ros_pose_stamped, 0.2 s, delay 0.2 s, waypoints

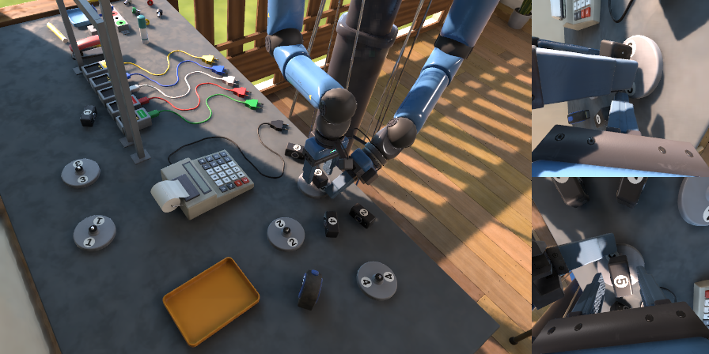R 355 38 921, 0 0 -100, 82 -58 0, 54. L 376 88 896, 67 -46 -59, -49 33 -81, 0. Base. Camera 1015 114 1678, -60 -19 -78, -41 91 9
right_pose: {position: {x: 0.3545, y: 0.0382, z: 0.9208}, orientation: {x: 0.887, y: 0.461, z: 0.001, w: 0.000}}
right_gripper: {position: 0.0540}
left_pose: {position: {x: 0.3756, y: 0.0884, z: 0.8963}, orientation: {x: -0.418, y: 0.787, z: -0.402, w: 0.210}}
left_gripper: {position: 0.0000}
base: {forward: 0.0000, left: 0.0000, turn_left: 0.000}

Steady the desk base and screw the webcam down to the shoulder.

right_pose: {position: {x: 0.3571, y: 0.0396, z: 0.9377}, orientation: {x: 0.800, y: 0.599, z: 0.000, w: -0.001}}
left_pose: {position: {x: 0.3758, y: 0.0887, z: 0.8858}, orientation: {x: -0.420, y: 0.792, z: -0.391, w: 0.206}}
left_gripper: {position: 0.0004}
base: {forward: 0.0001, left: 0.0001, turn_left: 0.000}
